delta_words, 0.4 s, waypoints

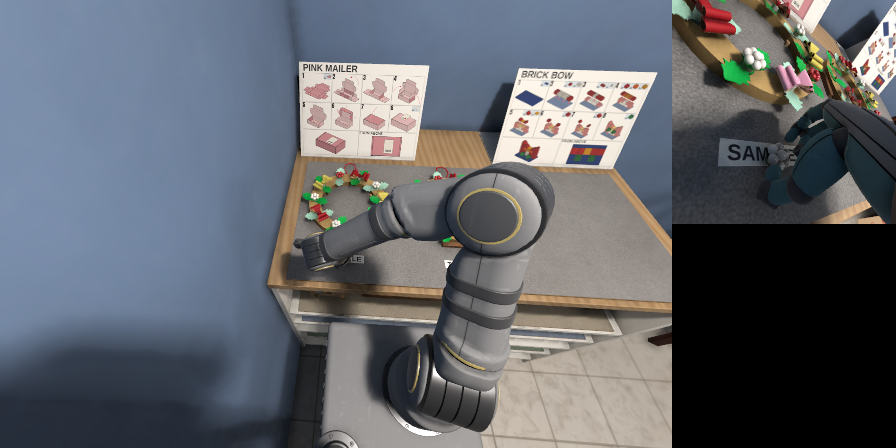R 31 630 338, 0 100 0, 66 0 75, 20, tips 14 17 90, 14 62 91, 5 37 62. Base. Camera 1504, 0 81 58, 100 0 0

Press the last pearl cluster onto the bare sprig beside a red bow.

R down 7 tipaway 0 close 9t500505500i500491500m500500499 B500500500
